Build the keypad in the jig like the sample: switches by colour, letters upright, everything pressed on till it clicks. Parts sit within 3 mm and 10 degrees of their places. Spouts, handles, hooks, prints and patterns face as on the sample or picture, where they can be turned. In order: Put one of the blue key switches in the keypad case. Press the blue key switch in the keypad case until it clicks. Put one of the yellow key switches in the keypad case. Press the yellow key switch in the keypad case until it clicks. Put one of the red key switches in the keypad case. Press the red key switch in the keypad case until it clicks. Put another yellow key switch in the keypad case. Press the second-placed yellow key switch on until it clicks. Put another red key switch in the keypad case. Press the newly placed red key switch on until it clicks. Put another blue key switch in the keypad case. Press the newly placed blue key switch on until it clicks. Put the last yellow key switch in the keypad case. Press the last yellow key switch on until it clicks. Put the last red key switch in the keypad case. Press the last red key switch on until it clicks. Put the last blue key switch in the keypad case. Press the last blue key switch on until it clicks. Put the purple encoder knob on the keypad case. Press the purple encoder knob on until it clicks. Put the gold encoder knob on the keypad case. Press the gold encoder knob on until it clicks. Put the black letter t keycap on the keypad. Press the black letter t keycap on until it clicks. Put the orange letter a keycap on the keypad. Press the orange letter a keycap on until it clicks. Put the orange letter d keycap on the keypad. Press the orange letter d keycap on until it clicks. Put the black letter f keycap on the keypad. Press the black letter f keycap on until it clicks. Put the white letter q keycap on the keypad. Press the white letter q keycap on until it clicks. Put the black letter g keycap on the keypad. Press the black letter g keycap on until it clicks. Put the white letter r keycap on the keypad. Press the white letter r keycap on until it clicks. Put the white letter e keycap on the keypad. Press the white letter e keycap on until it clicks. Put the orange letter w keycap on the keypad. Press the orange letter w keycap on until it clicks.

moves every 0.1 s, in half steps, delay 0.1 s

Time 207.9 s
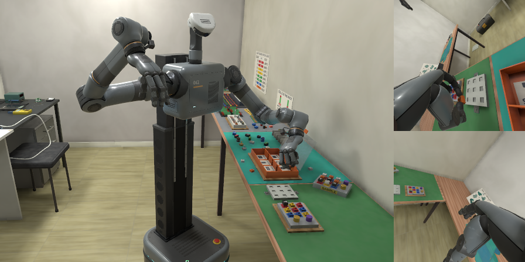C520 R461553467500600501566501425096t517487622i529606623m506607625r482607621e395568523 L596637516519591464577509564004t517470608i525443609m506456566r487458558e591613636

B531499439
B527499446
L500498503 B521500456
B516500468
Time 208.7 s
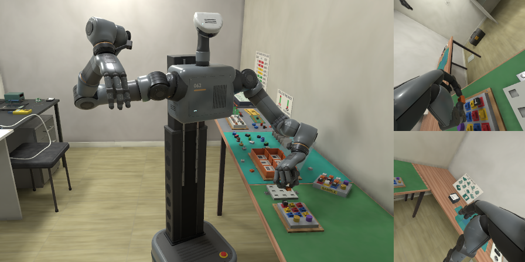C520 R439554462500600501547501412096t517487622i529606623m506607625r482607621e387568534 L582637480511592461589508545004t517470608i525443609m506456566r487458558e605613594

hold
hold
hold
hold
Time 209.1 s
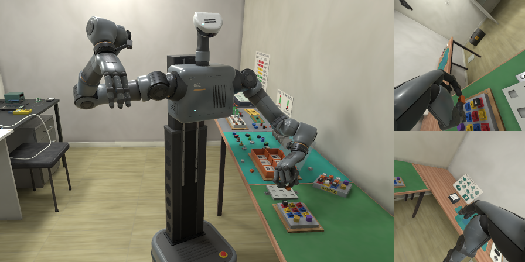C520 R439553463500600501547501412096t517487622i529606623m506607625r482607621e387568534 L581637480511592461589508544004t517470608i525443609m506456566r487458558e605613594

hold
hold
hold
L507508499500506503500
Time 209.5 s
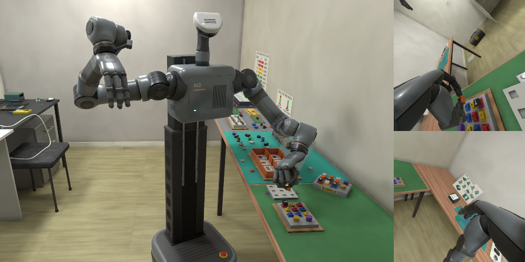C520 R438553463500600501547501412096t517487622i529606623m506607625r482607621e386568534 L581637480511591461589508544004t517470608i525443609m506456566r487458558e605613593

L517518498498514504500
L527530497498522507500
L531538496497528508500
L524538497498522507500
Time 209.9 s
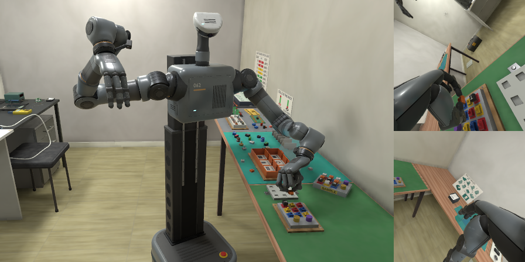C520 R438553463500600501547501412096t517487622i529606623m506607625r482607621e386568534 L585642479502591459594512533004t517470608i525443609m506456566r487458558e606612592

L516532499500514506500
L508520500500508503500
L503512500
hold
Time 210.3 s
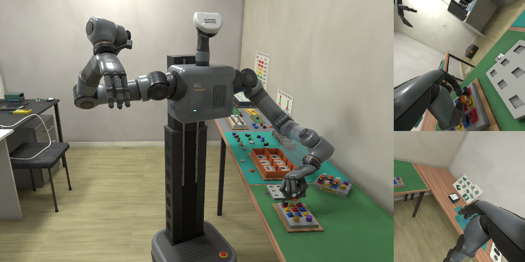C520 R438553463500600501547501412096t517487622i529606623m506607625r482607621e386568534 L588648479495591459596516523004t517470608i525443609m506456566r487458558e606611589

hold
hold
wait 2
L497502500500498500500
L496506498t502495498
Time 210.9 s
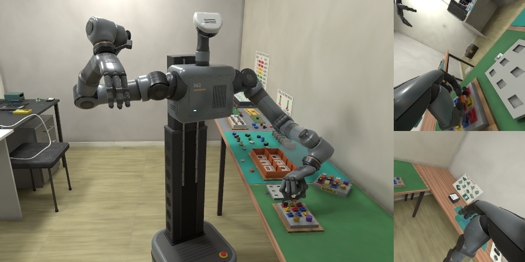C520 R438553463500600501547501412096t517487622i529606623m506607625r482607621e386568534 L588649479495591459596516524004t517470608i525443609m506456566r487458558e606611589

L497510497500498500500
L497512497
L497510500500498500500
L500508500
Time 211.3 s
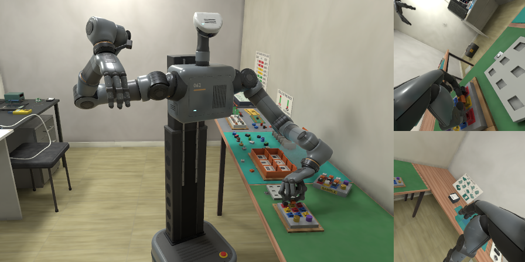C520 R438553463500600501547501412096t517487622i529606623m506607625r482607621e386568534 L587651478496591459596516525004t517470608i525443609m506456566r487458558e605612589

hold
hold
hold
hold
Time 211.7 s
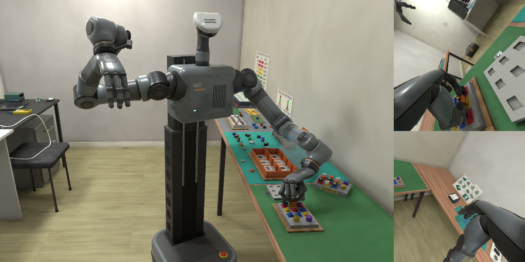C520 R438553463500600501547501412096t517487622i529606623m506607625r482607621e386568534 L587651478496591459595516525004t517470608i525443609m506456566r487458558e605612589

hold
Lt500497499i500502499
L500502500500500497500t500501500i500501500
Li500499500
L500502500500500500500t500502500i500498500
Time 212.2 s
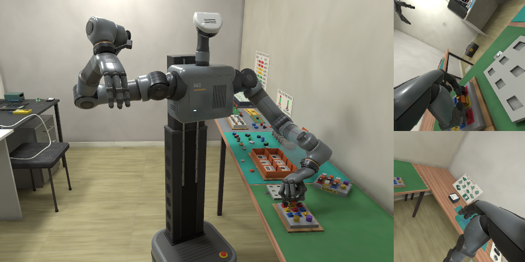C520 R438553463500600501547501412096t517487622i529606623m506607625r482607621e386568534 L587651478497591459596515525005t517471608i525443609m506456566r487458558e605612589

Lt500503500i500496500
Lt500503500i500496501
L499500501500500497500i500494501
L497500500t501500500
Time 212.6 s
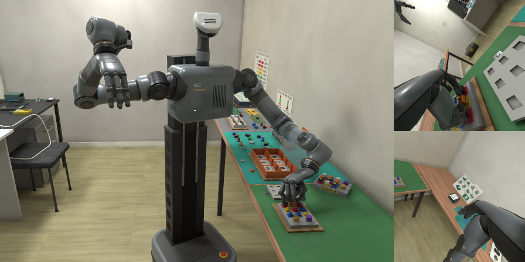C520 R438553463500600501547501412096t517487622i529606623m506607625r482607621e386568534 L587651478496591459596515525009t517474608i525442608m506456566r487458558e605612589

L497498500500500497500t500499500i500495501
L499496499503500497500t500499500i500495502
L499490496514498492500
L497484494525498488500
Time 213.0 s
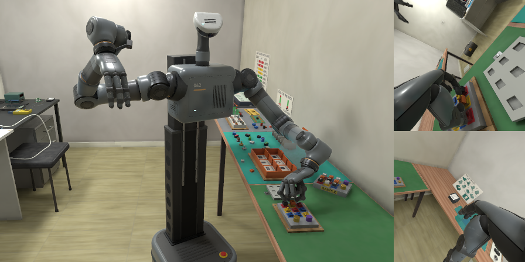C520 R439553463500600501547501412096t517487622i529606623m506607625r482607621e386568534 L588651479499592461596512526010t517473608i525438608m506456566r487458558e605612589

L497488497519498491500i500497501m500500501r500500501
Lt500499500i500500499m500500505r500501504
L500500500501500499500m500500506r500502506
Li500501499m500500506r500502506
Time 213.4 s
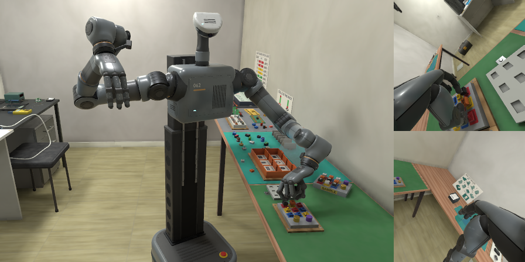C520 R438554463500600501547501412096t517487622i529606623m506607625r482607621e386568534 L587649478504596471596504528011t517473608i526435609m506456569r487458560e607609584

L506498500501500499500t500499500m500500504r500501505
L523496501513498493500m500500503
L541494500527498488500
L541498500535496485500
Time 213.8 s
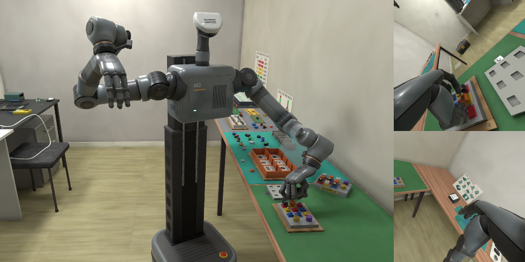C520 R438553463500600501547501412096t517487622i529606623m506607625r482607621e386568534 L592648479509598481596496528009t518472608i526436609m506456574r487460566e608605580

L527502500533496486500
L511506498526498490500
L501510499517498492500
L500520500509498495500
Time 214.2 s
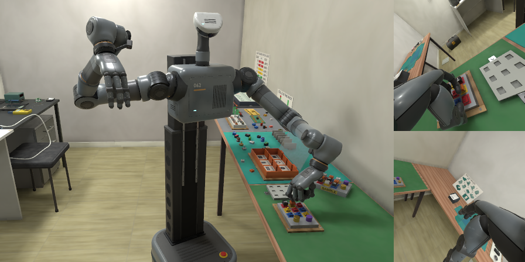C520 R438553463500600501547501412096t517487622i529606623m506607625r482607621e386568534 L596650479518598501594482529009t518472608i526436609m506456574r487460566e608600571

L499528501
L501534501
L506540503i500498502
L508540503i500496504
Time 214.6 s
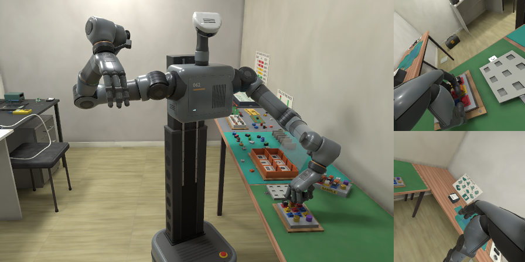C520 R438553464500600500547500412096t517487622i529606623m506607625r482607621e386568534 L595651479517598501594483529007t518472608i525440605m506456574r487460566e607600570

L510534505i501494506
L511518503
L511502503i501492507
L508492503501500501500i501492506
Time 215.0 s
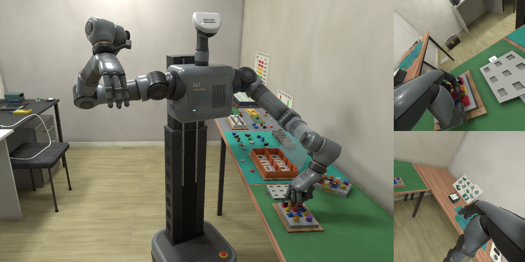C520 R438554463500600501547501412096t517487622i529606623m506607625r482607621e386568534 L596650479517598502594483529008t518472608i525438608m506456574r487460566e607600570

L506486500500500508500
L500486492496500520500
L496488484496500525500i500501499
L498494489496500517500i500503497
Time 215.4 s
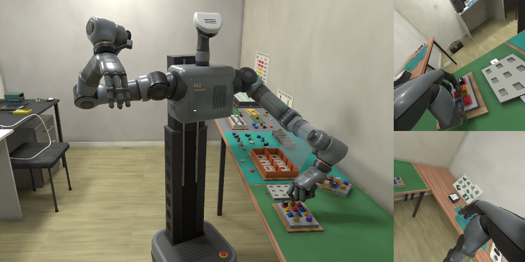C520 R438553463500600501547501412096t517487622i529606623m506607625r482607621e386568534 L596648477504600501596496529011t518472608i526432612m506456574r487460566e607600568

Li500504497
hold
L500500500
Lt499503500i500497500
